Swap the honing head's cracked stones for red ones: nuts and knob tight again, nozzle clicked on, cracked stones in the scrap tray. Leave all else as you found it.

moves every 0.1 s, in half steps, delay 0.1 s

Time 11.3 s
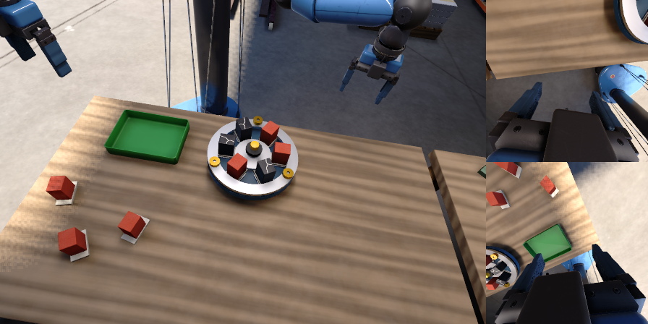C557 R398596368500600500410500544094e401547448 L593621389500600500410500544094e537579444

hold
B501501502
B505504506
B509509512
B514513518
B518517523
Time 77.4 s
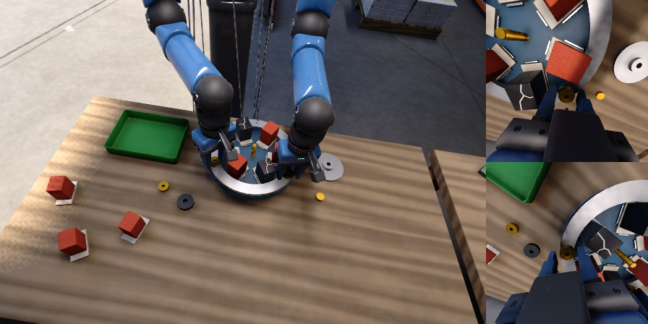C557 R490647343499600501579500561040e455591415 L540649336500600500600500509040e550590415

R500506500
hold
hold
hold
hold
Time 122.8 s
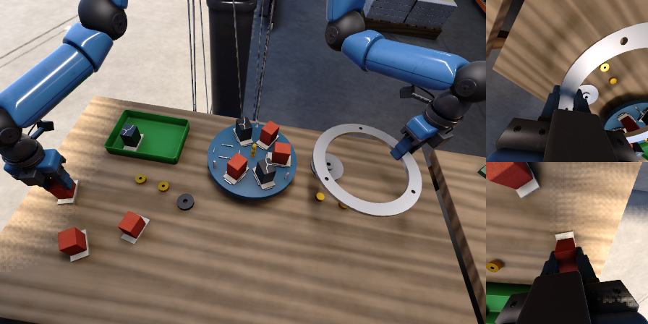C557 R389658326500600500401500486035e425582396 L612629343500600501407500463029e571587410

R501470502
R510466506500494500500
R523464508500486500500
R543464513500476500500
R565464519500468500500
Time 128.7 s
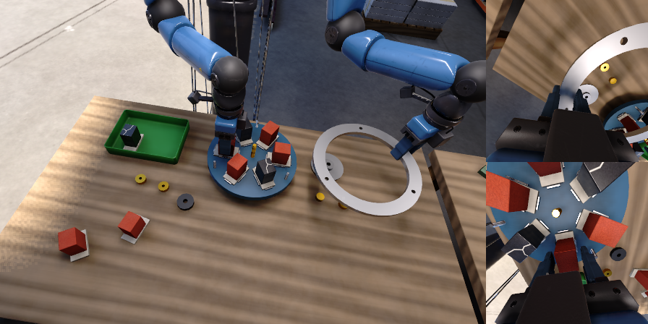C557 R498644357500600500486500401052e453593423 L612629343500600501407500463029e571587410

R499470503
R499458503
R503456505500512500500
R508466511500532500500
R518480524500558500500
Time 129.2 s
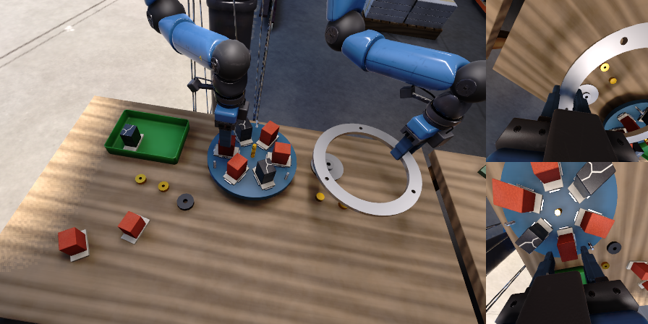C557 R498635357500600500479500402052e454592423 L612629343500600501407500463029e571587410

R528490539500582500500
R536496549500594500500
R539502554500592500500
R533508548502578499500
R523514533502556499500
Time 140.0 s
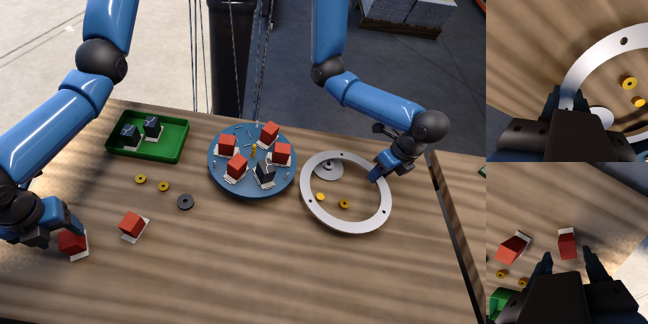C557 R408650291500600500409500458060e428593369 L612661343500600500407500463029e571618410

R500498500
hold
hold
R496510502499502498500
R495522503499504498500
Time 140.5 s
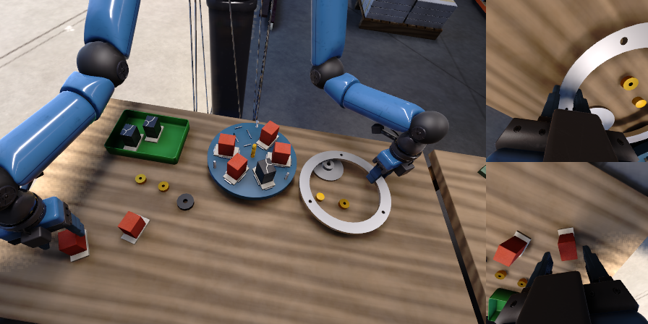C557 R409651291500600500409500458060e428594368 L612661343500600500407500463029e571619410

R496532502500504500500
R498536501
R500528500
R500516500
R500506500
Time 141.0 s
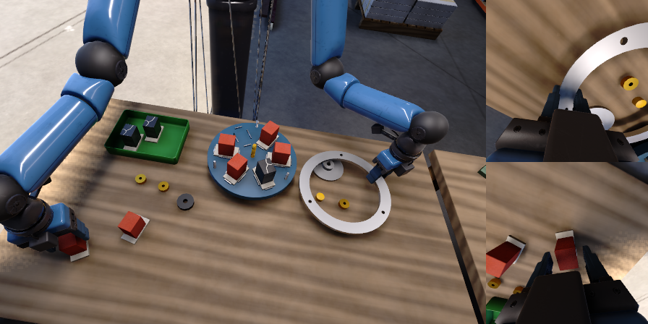C557 R408658291500600500408500460060e428593368 L612661343500600500407500463029e571619410

R499502503
R499500503
R499500503500500500464
hold
hold
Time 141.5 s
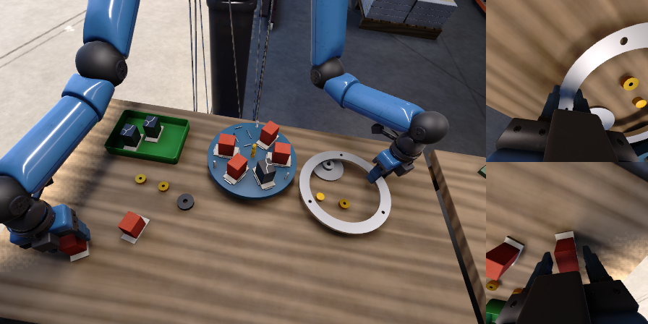C557 R408660291500600500408500460060e428593368 L612661343500600500407500463029e571619410

hold
hold
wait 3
R500496500 L497492499
R500486500e499486498 L497482499e501488497
R498470501e499470498 L500468500e500472500
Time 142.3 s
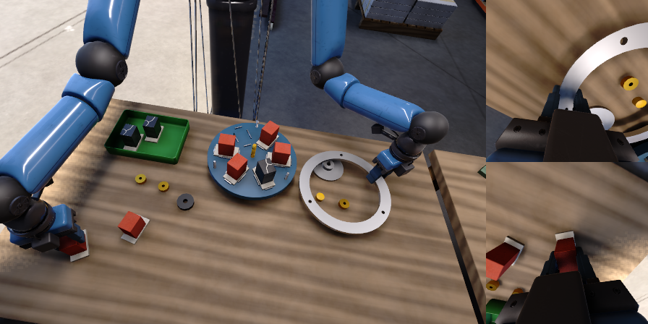C557 R408660291500600500408500460035e428594368 L612661343500600501407500463029e571619410

R498456501e500460500 L501456502e500460500
R499446503e500458500 L499446503e501458497
R499444503e500460500 L498442501e501458497
R501452502e500460500 L498450501e501458497
R501458502e500460500 L498456501e500460500
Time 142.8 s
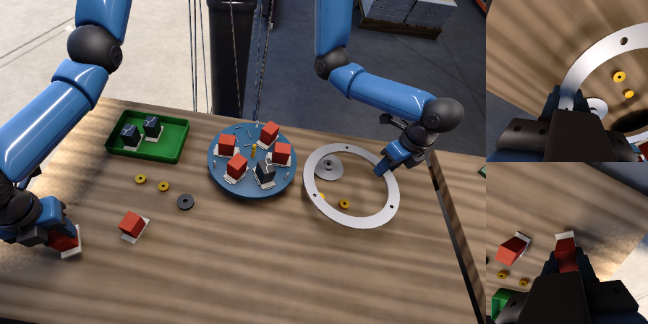C557 R408648291500600500408500460035e428584368 L612650343500600500407500463029e571609409

R500460500e500460500 L498458501e500460500
R498460501e500460500 L498458501e500460500
R499456503e500460500 L498456501e500460500
R499456503e500460500 L498454501e500460500
R499460503e500460500 L498456501e500460500
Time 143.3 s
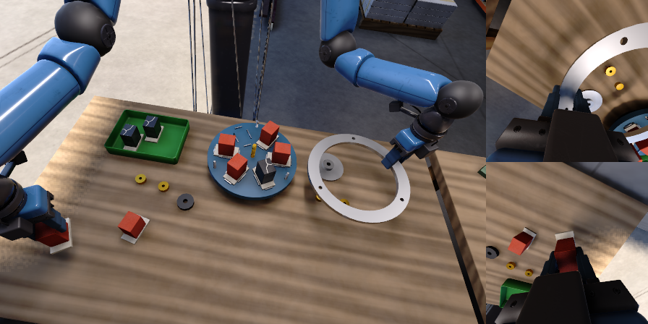C557 R408637291500600500408500460035e428573368 L612639343500600501407500463029e571598409

R501458502e500458500 L498458501e500460500
R501462502e499458498 L498462501e500458500
R500474500e499462498 L498472501e498464501
R498488501e499480498 L499486503
hold
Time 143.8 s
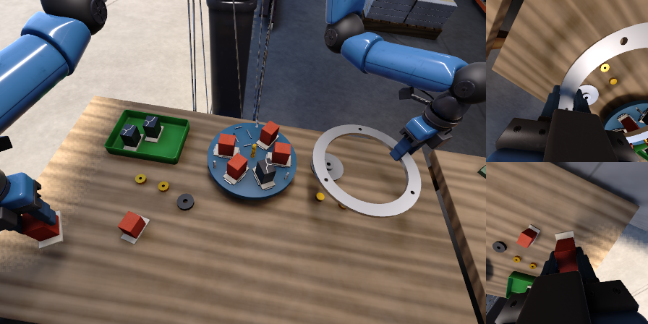C557 R408627291500600500408500460035e428562368 L612629343500600500407500463029e571587410

L498494501
hold
hold
R509494509
R520494519
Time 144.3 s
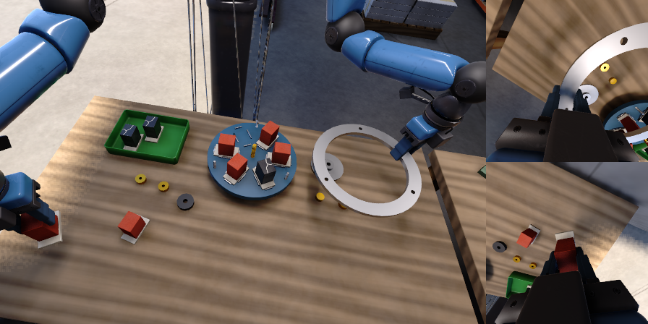C557 R408627291500600500408500460035e428561368 L612629343500600501407500463029e571587410

R538494532
R556492547
R576492563
R592492575
R597492581502502499500
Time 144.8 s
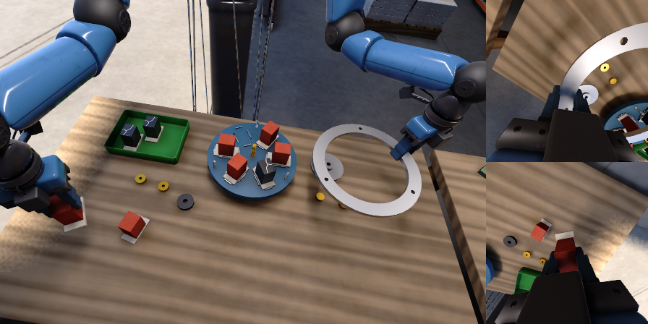C557 R420626301500600500408500460035e435574380 L612629343500600501407500463029e571587410

R598492583
R599494580
R599494580
R599494580497500499500
R600492582495502498500
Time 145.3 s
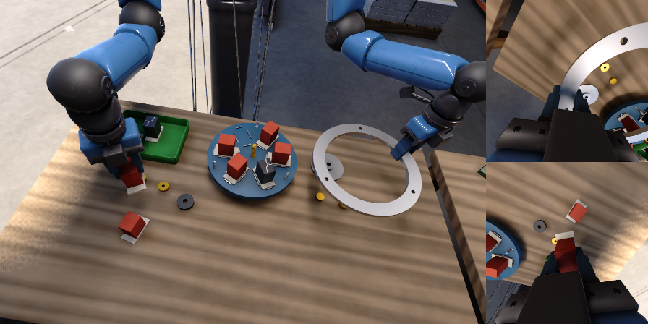C557 R447624322500600500408500461035e446587400 L612629343500600501407500463029e571587410

R598492583494502497500
R598494583494500497500
R598494583495500496500
R597494581497500495500
R599496580499500494500
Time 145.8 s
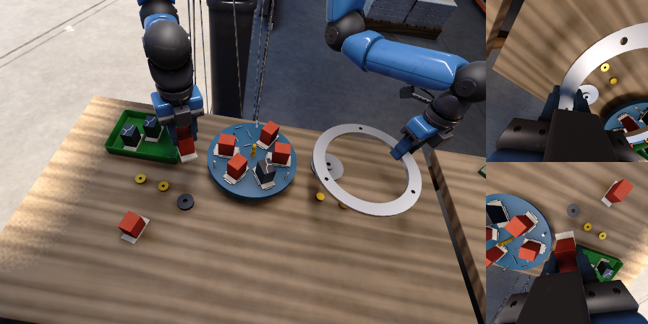C557 R475623345501600494408499462035e450592419 L612629343500600501407500463029e571587410

R598498579499502494500
R594498576
R590500572503500496500
R576502559
R558506543504500500500
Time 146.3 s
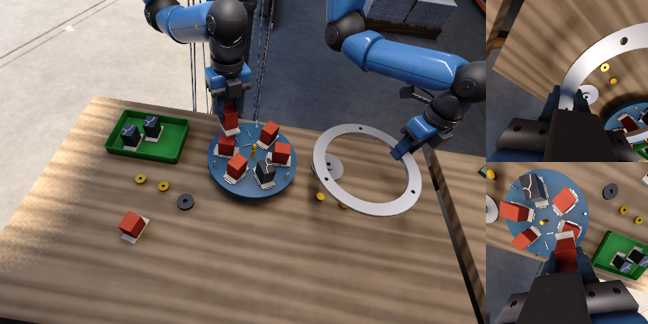C557 R500622366505600493407502463035e451594428 L612629343500600501407500463029e571587410

R538510527505500502500
R521516513506500503500
R509526504507502505500
R503534501507500505500
R500536500
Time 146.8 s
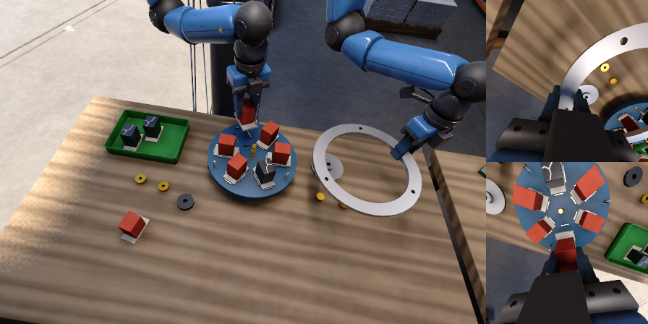C557 R510627372502600498407501463035e454593427 L612629343500600500407500463029e571587410

R500536500
R498528501
R499520503
R499512503
hold
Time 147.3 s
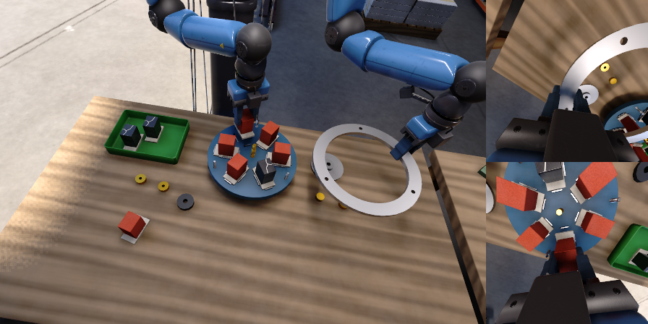C557 R510636372501600500407501463035e454593427 L612629343500600500407500463029e571587410

hold
R498498501
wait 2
R497514504501500511500
R495530507501500518500
R498530505500500512500
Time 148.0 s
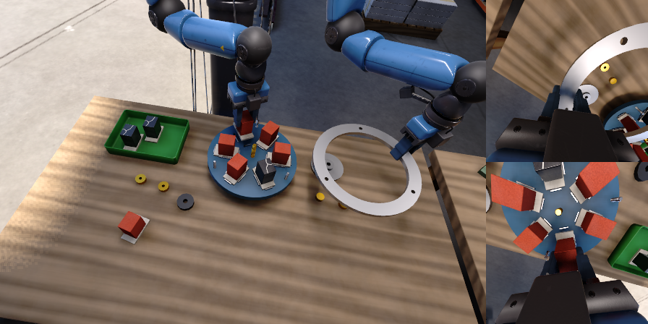C557 R509638372498600501407498463035e454593427 L612629343500600500407500463029e571587410

R501520502
R504508500
R506502499
R510500497
R509502495
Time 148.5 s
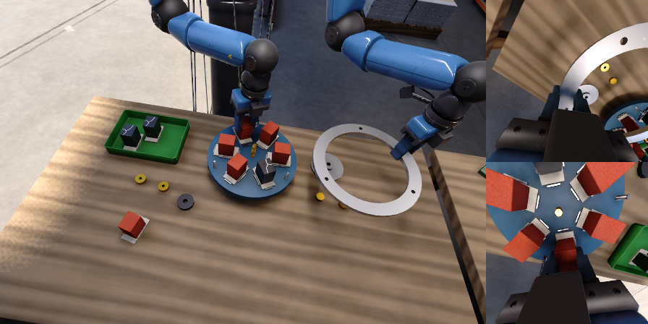C557 R510643373492600501407493463035e456593426 L612629343500600500407500463029e571587410

R504502498498500496500
R500500500498500492500
R496502502498500488500
R493502504498500488500
R495500503498500492500
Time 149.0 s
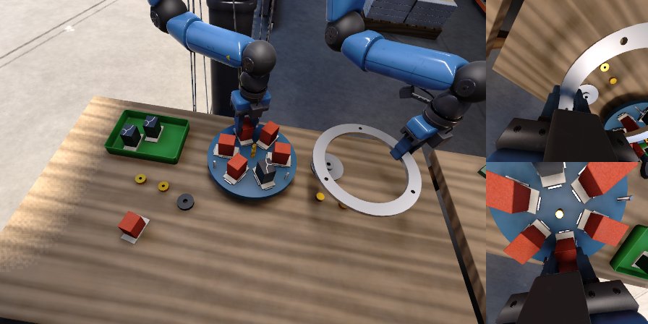C557 R510644372497600500407497463035e454593427 L612629343500600501407500463029e571587410

hold
R498498501
hold
R498500501500500500517
hold
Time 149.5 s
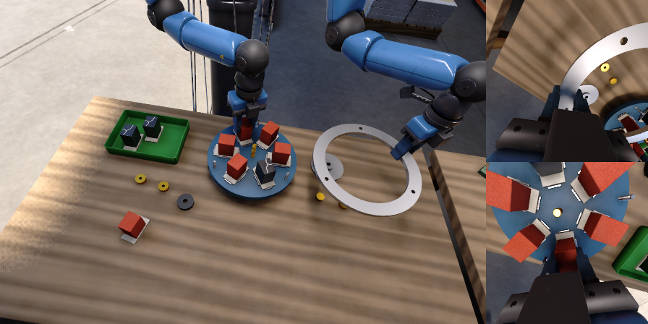C557 R510644372500600499407500463035e453594429 L612629343500600501407500463029e571587410

hold
hold
R499498503
R501488502
R500476500
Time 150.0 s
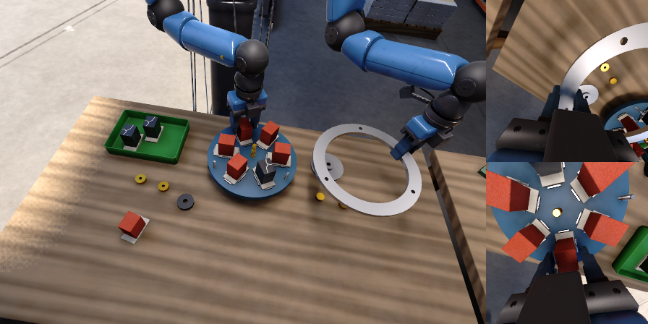C557 R510644372500600499407500463052e453594429 L612629343500600500407500463029e571587410

R498462501
R500454500
R503460494
R506472483
R513482465
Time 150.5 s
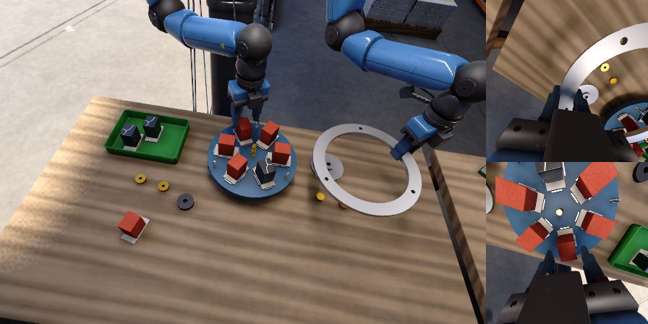C557 R510635372500600499407500463052e454593427 L612629343500600500407500463029e571587410

R520488450
R527494433
R533498418
R535500410
R536502412500500500500
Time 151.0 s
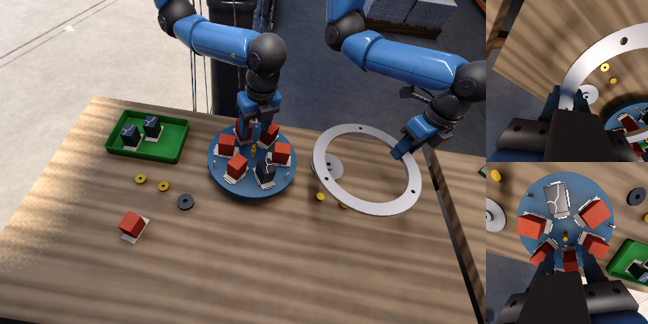C557 R516633356500600500407500463052e464590415 L612629343500600500407500463029e571587410

R529504425
R523508442
R516512462
R508516477
R502522492
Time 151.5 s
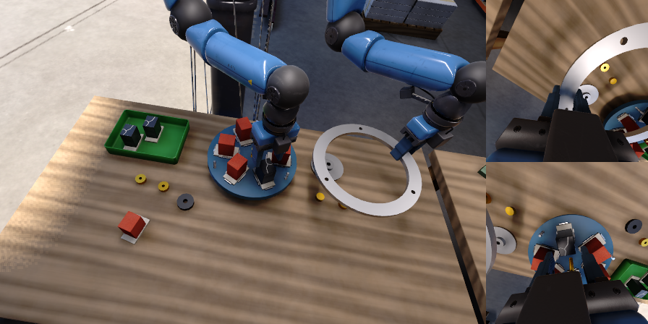C557 R524635337500600500407500463052e474582400 L612629343500600501407500463029e571587410

R500528500
R499530503500500500500
R498528501
R500520500
R501514502
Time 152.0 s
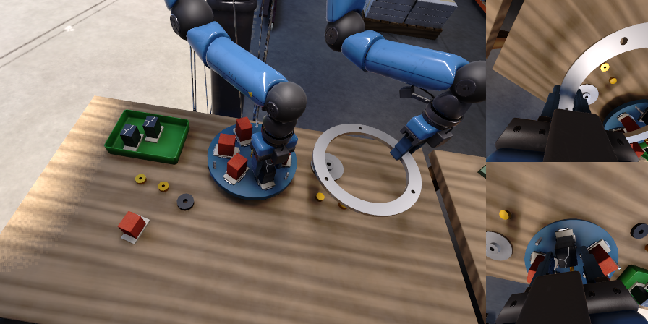C557 R524642336500600500407500463052e474581399 L612629343500600500407500463029e571587410

R501506502
hold
hold
R498498501500500500472
hold
hold
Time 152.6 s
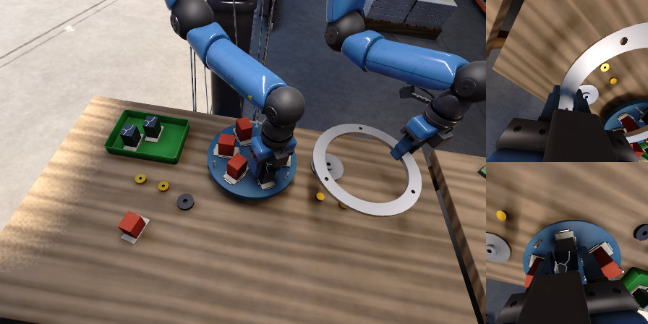C557 R524644336500600500407500463052e475581399 L612629343500600500407500463029e571587410

hold
hold
hold
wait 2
R499488503
R499476503
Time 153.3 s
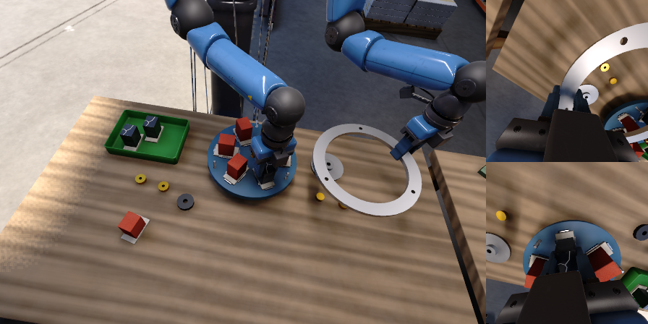C557 R524644336500600500407500463035e475581399 L612629343500600501407500463029e571587410

R500458500
R498442501
R498424501
R497420504
R491436505500504500500
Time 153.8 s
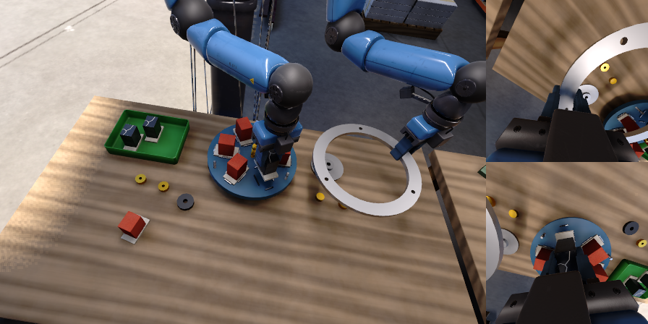C557 R524630336500600500407500463035e475581399 L612629343500600501407500463029e571587410

R480458509500508500500
R460478518500514500500
R438492527500518500500
R414498538497518499500
R397502545495518496500
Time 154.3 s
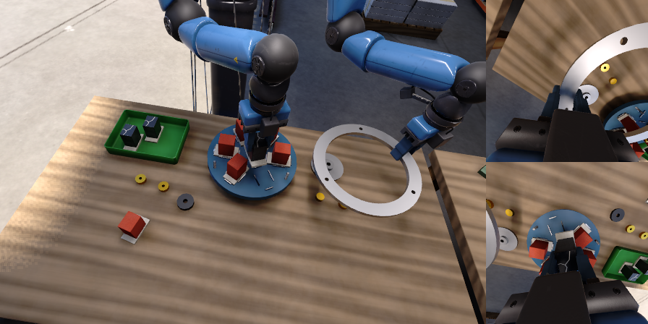C557 R513622341500600500403500474035e470584402 L612629343500600501407500463029e571587410

R390506549494518497500
R390510549495518498500
R394514547497518499500
R394516544501518502500
R393520545505518504500
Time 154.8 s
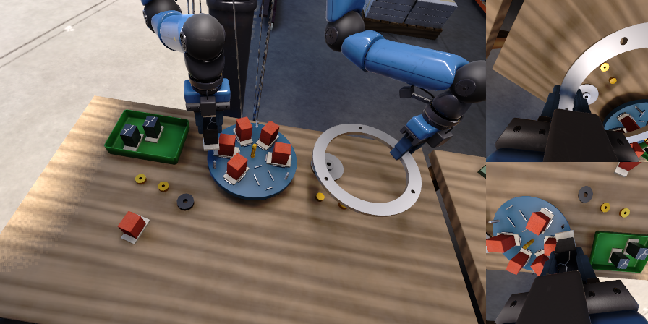C557 R484625354503600495400502491035e452593423 L612629343500600500407500463029e571587410

R393524545506518503500
R396526543506518503500
R403528540505518502500
R418530534503516501500
R437530526501514502500
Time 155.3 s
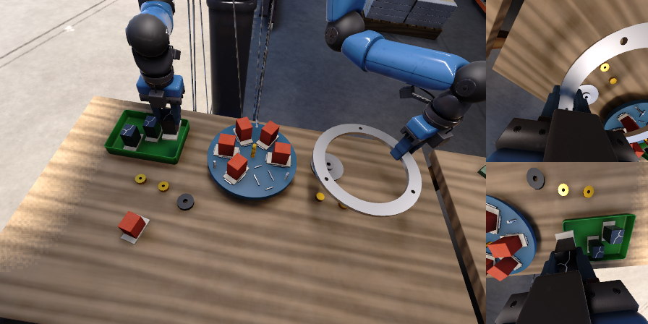C557 R456632365501600500400501508035e444594440 L612629343500600500407500463029e571587410

R461528517499512503500
R482526508
R492522502500502500500
R496518502
R498510501
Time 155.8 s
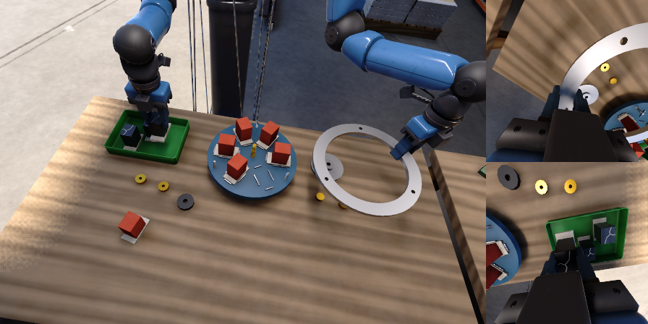C557 R449639368500600500401500515035e444593447 L612629343500600501407500463029e571587410

hold
R501500502
hold
hold
R498498501
hold
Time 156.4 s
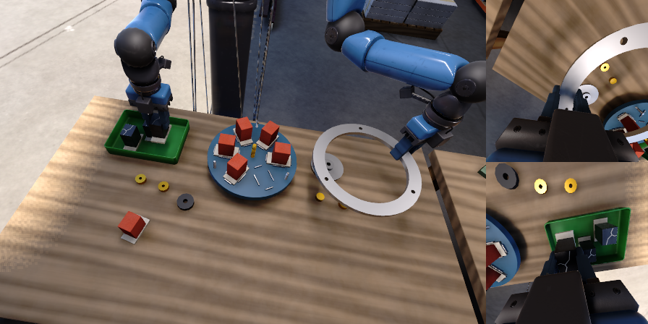C557 R449640368500600500401500515035e444593447 L612629343500600501407500463029e571587410

R499506503496502502500
R501516502495502503500
R501526502
R501536502
R499546503
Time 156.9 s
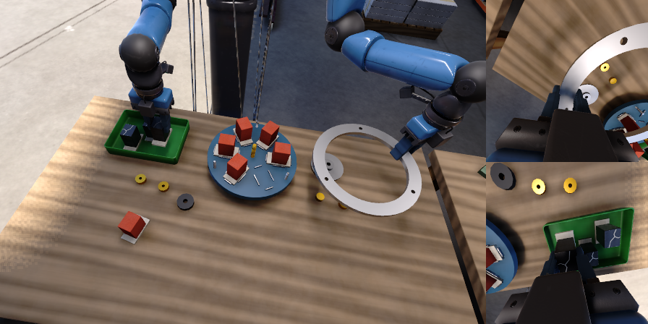C557 R449645368499600498401499516035e444593449 L612629343500600500407500463029e571587410

R498550501
R498544501
R500534500
R501520502
R501512502500500500512
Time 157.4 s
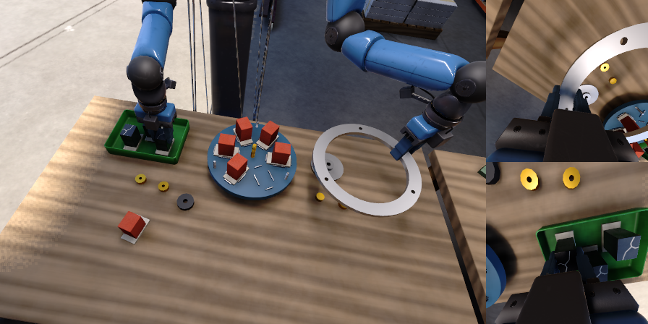C557 R449657368499600498401499516035e444593449 L612629343500600501407500463029e571587410

hold
hold
hold
R498498501
R498488501
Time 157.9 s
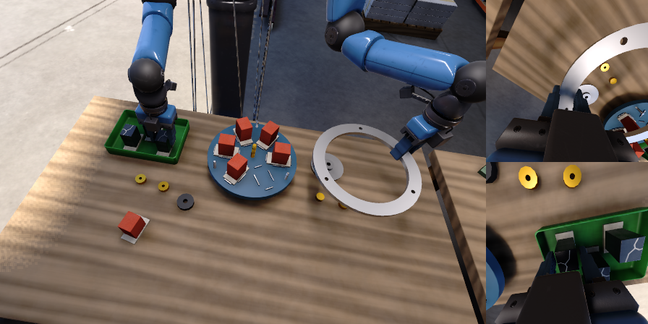C557 R449658368499600498401499516047e444593449 L612629343500600500407500463029e571587410

R498478501
R499466503
R500458500500500500513
R500462491500502500500
R497472479500504500500
